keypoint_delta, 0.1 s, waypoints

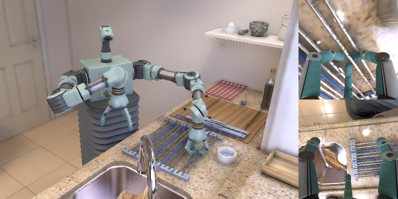R -132 689 1230, 0 100 1, 95 0 30, 142, tips 0 -82 147, 71 41 147, -71 41 147. L 266 866 1234, 5 100 -2, 81 -5 -58, 23, tips 0 19 132, 17 -10 132, -17 -10 132. Base. Camera 1128, 1 42 91, 100 -2 0

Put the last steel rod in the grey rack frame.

R500500499i500500500 L501499502502501495494501500t500500500i501499500m500500500 B500500500
